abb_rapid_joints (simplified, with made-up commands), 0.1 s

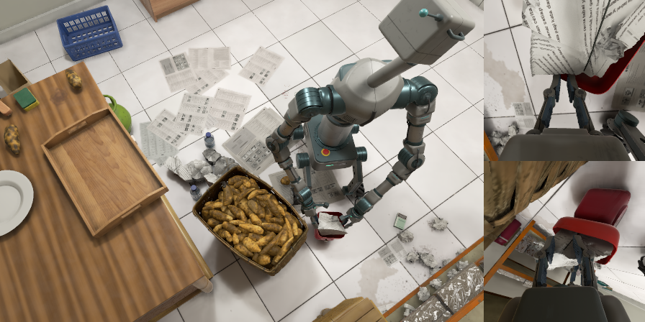R joints 18 20 -36 73 15 -15 135, 442 -141 218, 58 34 -74, -81 33 -48, 35. L joints 52 12 -85 54 -146 33 -16, 463 22 193, 22 -27 -94, -96 -24 -15, 13. Torso joints 88. Base. Camera 867 -582 2075, -41 4 -91, 11 99 -1
T_ROB_R: MoveAbsJ [17.8,20.3,-36.2,72.7,14.8,-15.1,134.7], v10, fine, tool0;
T_ROB_R: g_MoveTo 35.1;
T_ROB_L: MoveAbsJ [52.5,11.7,-85.1,54.3,-145.5,32.7,-15.6], v10, fine, tool0;
T_ROB_L: g_MoveTo 13.3;
Set_torso [87.6];
Set_base [0.0,0.0,0.0];

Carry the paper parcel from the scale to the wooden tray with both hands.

T_ROB_R: MoveAbsJ [18.0,20.1,-36.6,72.5,15.1,-14.8,134.8], v40, fine, tool0;
T_ROB_L: MoveAbsJ [52.4,11.4,-85.0,54.4,-145.4,32.1,-15.6], v50, fine, tool0;
T_ROB_L: g_MoveTo 14.1;
